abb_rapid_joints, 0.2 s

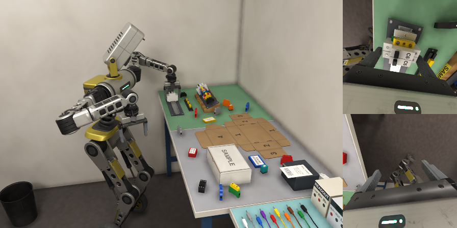R joints 108 79 -90 130 -76 101 -86, 311 -301 175, 0 0 -100, -67 -74 0, 110. L joints 80 120 -93 121 88 -77 -59, 202 503 49, 0 0 -100, 87 49 0, 93. Torso joints 398. Base. Camera 951 -1392 896, -34 83 -44, 93 36 -4
T_ROB_R: MoveAbsJ [107.6,79.3,-90.1,129.8,-76.4,100.8,-85.7], vmax, fine, tool0;
T_ROB_R: g_MoveTo 110.0;
T_ROB_L: MoveAbsJ [79.5,120.0,-93.3,121.4,88.2,-76.6,-59.0], vmax, fine, tool0;
T_ROB_L: g_MoveTo 93.0;
Set_torso [398.2];
Set_base [0.0,0.0,0.0];

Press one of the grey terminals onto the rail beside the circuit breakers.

T_ROB_R: MoveAbsJ [107.5,79.4,-90.2,129.9,-76.4,100.8,-85.8], vmax, fine, tool0;
T_ROB_L: MoveAbsJ [79.7,120.9,-89.3,121.9,90.4,-80.2,-59.4], vmax, fine, tool0;
